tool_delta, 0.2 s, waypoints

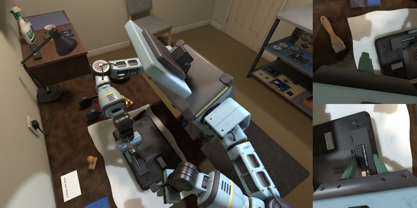R -94 867 398, 24 90 -37, -85 1 -53, 49. L 30 801 210, -37 93 -2, -7 -1 100, 0. Base. Camera 923, 1 75 66, 100 -2 0

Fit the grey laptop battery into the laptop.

R499500502499500500487 L500500500499500500501 B500500500
